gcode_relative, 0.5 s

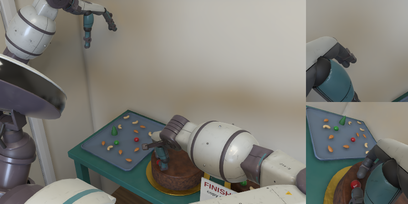R 631 -36 929, 3 3 -100, 70 71 5, 12, tips 24 35 133, 26 80 135, 9 54 89. L 791 345 1289, 22 -1 -98, -97 12 -22, 119, tips 22 14 152, 30 -130 154, 6 -130 154. Camera -131 -520 1726, 71 48 -52, 55 -84 -2

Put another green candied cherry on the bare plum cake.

T1 G91 G1 X21.7 Y78.3 Z9.9 A0.0 B0.0 C13.1 S14.1
T1 M100 (thumb) -0.1 -2.1 1.0
T1 M100 (index) -0.9 1.8 0.0
T1 M100 (middle) 0.0 0.0 1.1
